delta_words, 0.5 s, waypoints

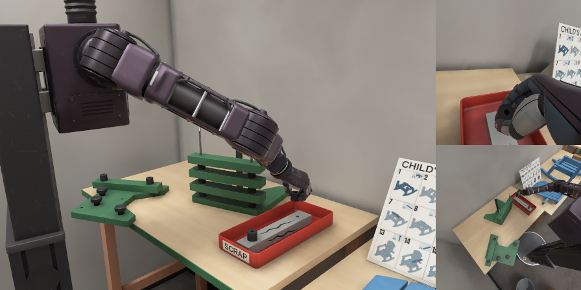R 220 442 1058, 0 91 42, 100 0 -1, 20, tips 13 23 104, 18 55 105, 4 56 105, -10 50 102, -23 52 92. Base. Camera 1290, -1 26 97, 100 4 0

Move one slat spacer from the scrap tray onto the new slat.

R left 63 up 172 away 44 ccw 21 tipright 1 close 15t501510497i499494498m500496499r500500500l500500500 B500500500
